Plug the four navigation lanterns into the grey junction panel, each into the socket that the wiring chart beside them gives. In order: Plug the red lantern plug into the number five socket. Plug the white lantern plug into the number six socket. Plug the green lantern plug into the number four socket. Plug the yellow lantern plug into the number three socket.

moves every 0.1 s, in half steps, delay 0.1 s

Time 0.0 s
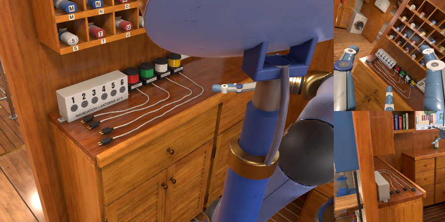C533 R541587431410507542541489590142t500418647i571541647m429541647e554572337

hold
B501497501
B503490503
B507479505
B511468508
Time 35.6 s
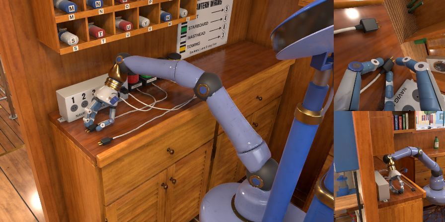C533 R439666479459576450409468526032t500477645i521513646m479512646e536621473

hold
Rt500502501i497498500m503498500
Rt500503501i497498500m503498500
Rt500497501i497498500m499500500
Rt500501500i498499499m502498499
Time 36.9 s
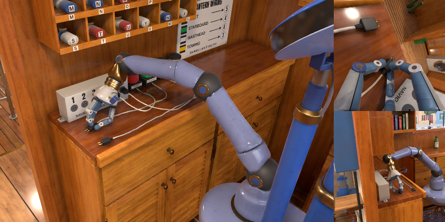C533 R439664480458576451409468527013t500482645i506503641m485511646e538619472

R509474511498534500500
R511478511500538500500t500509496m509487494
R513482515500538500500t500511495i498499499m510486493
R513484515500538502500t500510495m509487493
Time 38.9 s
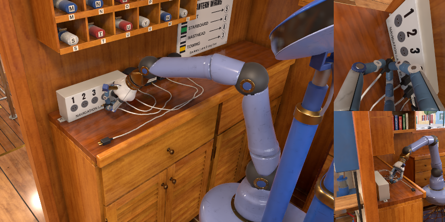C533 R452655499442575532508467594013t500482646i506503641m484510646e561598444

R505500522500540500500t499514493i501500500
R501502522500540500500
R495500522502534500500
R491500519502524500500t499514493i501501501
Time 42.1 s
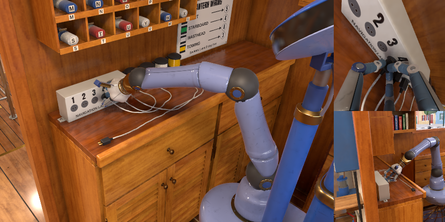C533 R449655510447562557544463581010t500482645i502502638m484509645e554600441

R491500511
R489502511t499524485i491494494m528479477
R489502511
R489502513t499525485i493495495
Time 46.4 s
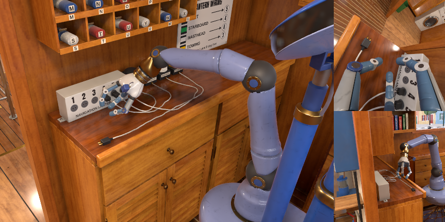C533 R455647476433571479440465572036t500474646i522513647m478513646e566597447

R500504464500460496500
R500508466502460496500
R500516468502462496500
R500522470502462496500
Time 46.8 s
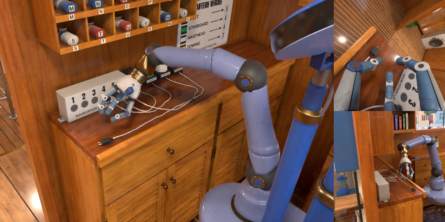C533 R456649468444574463421466552036t500474646i522513647m478513646e561599451

R498528476502462496500
R495532482502462496500
R495536488502462496500
R495536490504462498500e453526521
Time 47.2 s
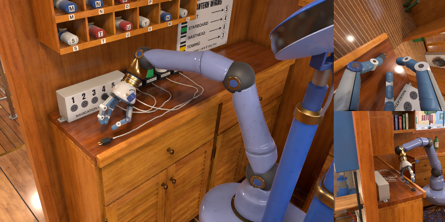C533 R455655464458576450409468527036t500474646i522513647m478513646e553603456

R496532494502470498500
R496526496502480498500
R498516498500490500500
hold
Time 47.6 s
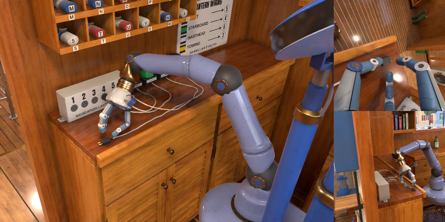C533 R455661463467577445406468512036t500474646i522513647m478513646e547607459

R502500500500500500500
hold
R500500500
R496504494502500500500
R495512488
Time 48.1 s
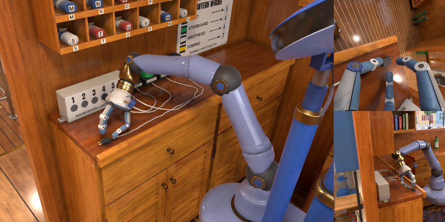C533 R455661463467577445406468512036t500474646i522513647m478513646e546607459

R495518486
R497522488500500498500
R497518492
R498514496502502500500
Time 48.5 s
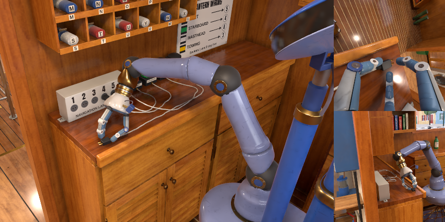C533 R454665460468578446406469511036t500474646i522513647m478513646e546607458

R498508502500512500500
R498504506500524500500
R497502510500530500500t500499501
R497502510500532500500
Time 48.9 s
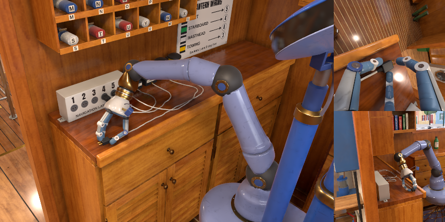C533 R453666460462578450408469522035t500475646i522513647m478513646e549605456

R497502510500532500500t500498501
R497502508500532500500t500498501
R497506508502532500500
R495508508502530502500
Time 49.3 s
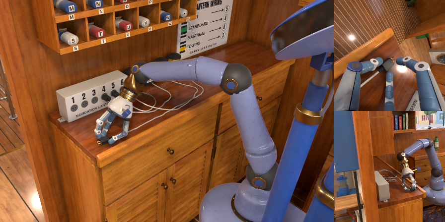C533 R453666462452578459415469542036t500474646i522513647m478513646e554602452

R498508506502520502500t500498501
Rt500501501i498499500m502498500
Rt500503501i496497500m504497500
Rt500503501
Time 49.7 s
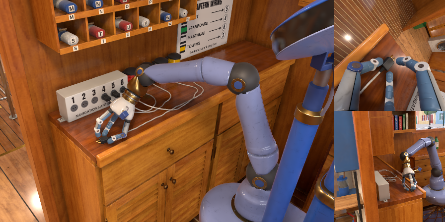C533 R453666463447577465420468552033t500476646i521513647m479513646e556600450

R496506502500500500500t500504501i496497500m504498500
Rt500503501i496498500m504498500
Rt500501499i496498498m503497498
R498504500t500506497i490495495m510492495
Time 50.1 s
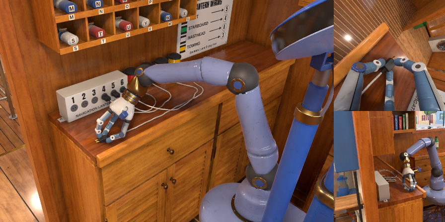C533 R452667463447577465420469552023t500481647i517509647m482512647e556601451

Rt500511494i485491491m516489490
Rt500512494i486492492m516488490
Rt500513494i491495495m516487490
hold
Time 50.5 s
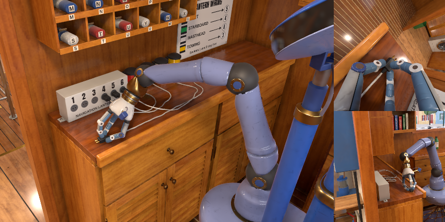C533 R452667463447577465420468552015t500482645i508505642m485511645e556601451

R500502500
Rm515486490
hold
R500492504
R497474510502504500500
R497464516500512500500t500511495i497499499m512486492
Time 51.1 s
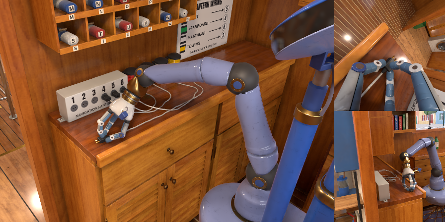C533 R452666464447577466421468552013t500482645i506504641m485511645e556600450

R497464516500526500500t500509497i502501502m510487494
R497472520500534500500
R499476520500538502500t500510495i501501501m511486492
R496480524500538502500t500510495m509487493
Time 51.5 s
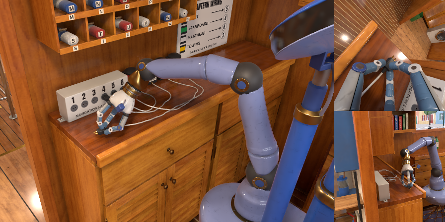C533 R451659468441577476432468566014t500482646i507504642m484511646e560599447

R496482526500538502500i499500499m510486492
R496488530500538502500i500500501m509486493
R498492530500538500500i501500501
R498496532502540500500
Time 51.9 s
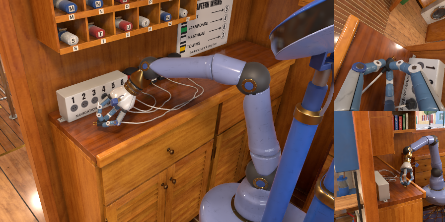C533 R450656474436576493453468582014t500482646i507504642m484510646e563598445

R496498530502538500500t500512495i498499499m511485492
R496498530502538502500t500513494i496498498m513484491
R494498532500538502500t500512495i498499499m511485492
R494496532500538502500t500513493i498498498m513484490
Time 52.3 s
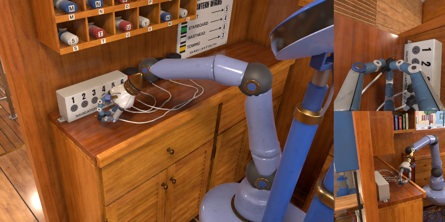C533 R450656481436576511477467592014t500482646i506504642m484510646e563597443

R494498532502540500500t500515493i497497498m515483489
R496498530502540500500t500514493i499499499m513484490
R494498530502538500500t499515493i498499499m515483489
R492498530502538500500t499513494i501501501m513484490
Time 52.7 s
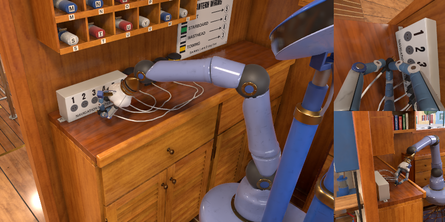C533 R449655489441576529503467594013t500482646i506503641m484510646e559598441

R490500529502538500500t499511495i503502502m511485492
R488500529502540502500t499513494i502501501m513484490
R486500529502538502500t499512494i502501501m511485491
R484502527502532500500t499513493i499499499m513484490
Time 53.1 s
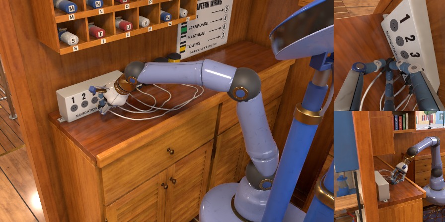C533 R447655495451575544529466590015t500482646i508505643m484510646e552601439

R482502523502524500500t500511495i496497497m512487492
R487502515502514500500t499509496i500501500m509488494
Rt499511495i500501500m510487492
R500500502500502502500i501501501
